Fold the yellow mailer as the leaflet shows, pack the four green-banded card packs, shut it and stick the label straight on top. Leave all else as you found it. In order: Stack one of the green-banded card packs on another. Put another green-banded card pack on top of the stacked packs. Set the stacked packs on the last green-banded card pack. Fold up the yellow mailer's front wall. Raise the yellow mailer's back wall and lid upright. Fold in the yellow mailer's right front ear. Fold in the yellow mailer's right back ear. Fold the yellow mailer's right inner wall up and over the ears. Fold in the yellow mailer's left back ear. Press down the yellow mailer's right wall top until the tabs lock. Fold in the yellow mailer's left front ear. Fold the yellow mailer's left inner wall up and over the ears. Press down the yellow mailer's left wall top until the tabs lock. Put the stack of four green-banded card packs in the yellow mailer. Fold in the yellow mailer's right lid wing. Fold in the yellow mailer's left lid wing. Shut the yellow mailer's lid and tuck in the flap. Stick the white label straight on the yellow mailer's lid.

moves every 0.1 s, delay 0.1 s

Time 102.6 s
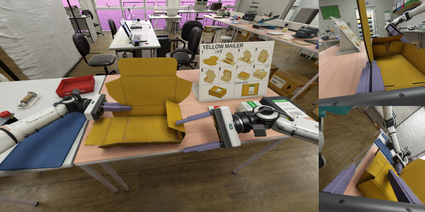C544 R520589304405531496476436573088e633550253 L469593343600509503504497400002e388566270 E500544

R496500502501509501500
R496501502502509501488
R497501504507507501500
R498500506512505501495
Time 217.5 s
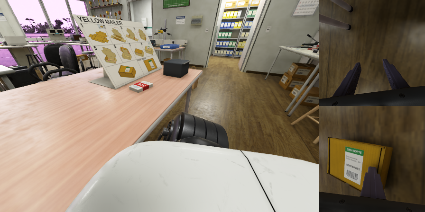C532 R428729349463587533565550443000e494612302 L458708147466591523591538484060e516585105 E420532

R503505496
R505506494
R511506489
R517506484498500498500
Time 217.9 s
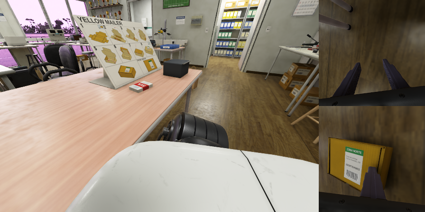C532 R428729350462586534564551443000e493612302 L458708147466591523591538484060e515585105 E420532

R521506481497500497500
R521506480497500497500
R516506485
hold
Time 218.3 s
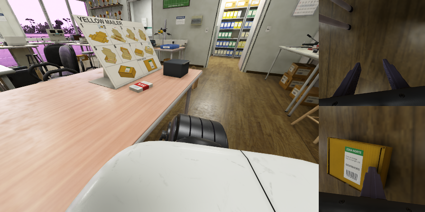C532 R434729343463587533565550442000e504616296 L458708147466591523591538484060e515585105 E420532

hold
hold
Re501499506
Re502498511
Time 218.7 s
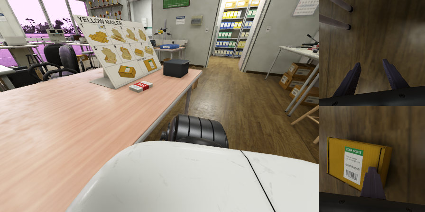C532 R435729343463587533565550442000e505616296 L458708147466591523591538484060e515585105 E420532

Re503498513
Re502498514
Re501497514
Re500497514
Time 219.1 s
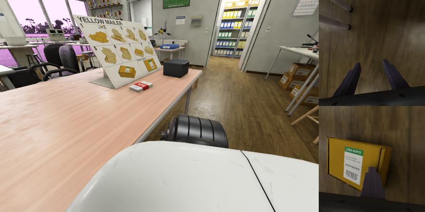C532 R435729343463587533565549442000e507616301 L458708147466591523591538484060e515585105 E420532

Re500497513
Re498497513
Re497496513
Re496495513
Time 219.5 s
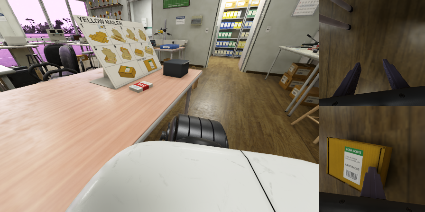C532 R435729343463587533565549442000e507614307 L458708148466591523591538484060e515585105 E420532

Re495495512
Re495495511
Re494495511
Re493495510
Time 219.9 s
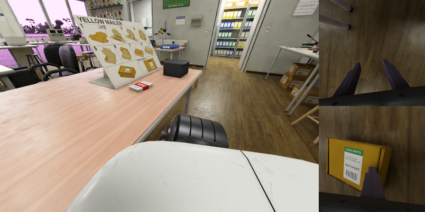C532 R435730343463587533565549442000e506612312 L458708147466591523591538484060e515585105 E420532

R509505490498501498500
R514505481497502498500
R518506473496502498500
R520506470496502497500
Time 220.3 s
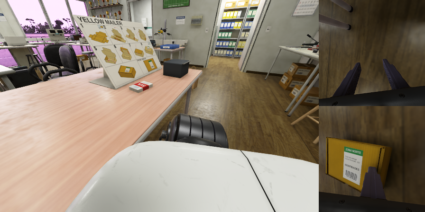C532 R438729338465588532564548440000e507611316 L458708147466591523591538484060e515585105 E420532

R521506468496503497500
R521506467496503497500
R520506467495503497500e512502496
R520506467495503498500e511502496
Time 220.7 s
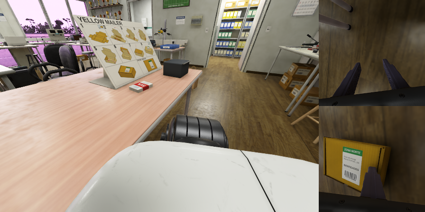C532 R446730326469590530563543435000e515612314 L458708147466591523591538484060e515585105 E420532

R520505467496503498500
R521506466496503497500
R519506469495503497500
R517506472496502498500
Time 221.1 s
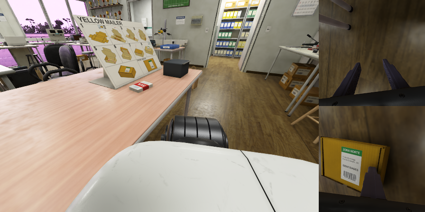C532 R453730314472592528560540430000e520613312 L458708147466591523591538484060e515585105 E420532

R512505480497501498500
hold
R504505494
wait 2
R504505495 B495500500
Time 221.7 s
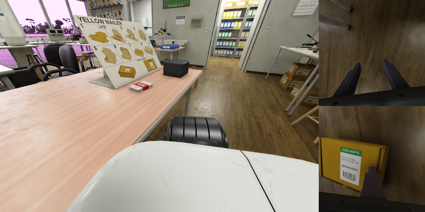C532 R456730309474593527559537429000e523614309 L458708147466591523591538484060e515585105 E420532

B484500500
B471500500
B458500500
B449500500
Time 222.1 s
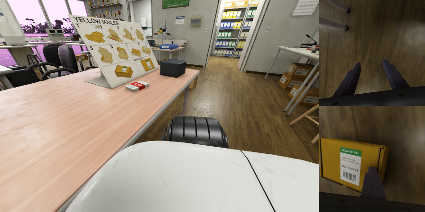C532 R455730308473593526559537429000e523614309 L459708147466591523591538484060e515585105 E420532

B442500500
B440500500
B441500500
B445500501
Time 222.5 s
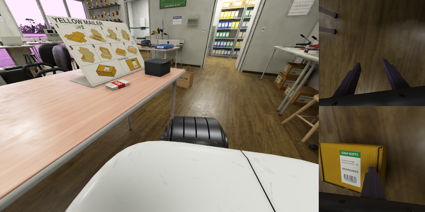C532 R455730308473593526559537429000e522614309 L458708147466591523591538484060e515585105 E420532

B452500501
B463500500
B476500500
B489500500
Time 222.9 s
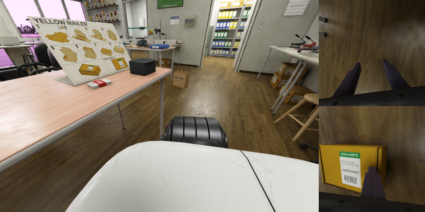C532 R455730308473593526559537429000e522614309 L458708147466591523591538484060e515585105 E420532

hold
hold
hold
hold
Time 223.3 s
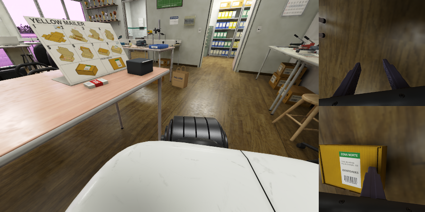C532 R455730307473593526560537429000e523614309 L458708147466591523591538484060e516585105 E420532

hold
R497502498498502498500
R493503495497505497500
R488504491496506498500
